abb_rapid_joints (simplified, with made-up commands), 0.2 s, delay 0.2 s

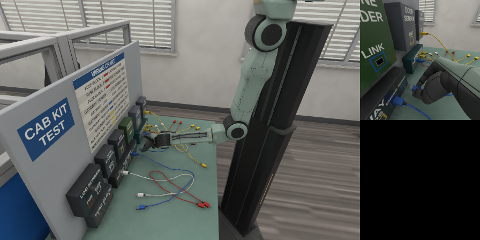R joints 32 -1 82 -48 -63 126, 415 -382 52, 43 -37 -82, -65 -76 0, 2, tips 23 41 149, 22 69 150, 8 54 75, -14 52 67. Torso joints 832. Base. Camera 742 466 816, -47 -70 -53, -84 54 4
MoveAbsJ [32.4,-1.2,82.3,-48.4,-62.6,126.5], v10, fine, tool0;
g_MoveTo 1.9;
Set_thumb [23.0,40.5,148.8];
Set_index [21.5,68.7,150.4];
Set_middle [8.0,54.2,75.1];
Set_ring [-13.5,52.1,66.9];
Set_torso [831.9];
Set_base [0.0,0.0,0.0];

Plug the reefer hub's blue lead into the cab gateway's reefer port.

MoveAbsJ [32.4,-1.2,82.3,-48.3,-62.6,126.4], v10, fine, tool0;
g_MoveTo 0.0;
Set_thumb [24.0,58.5,143.8];
Set_index [24.5,49.7,143.4];
Set_middle [8.0,54.3,75.5];
Set_ring [-13.5,51.7,66.4];
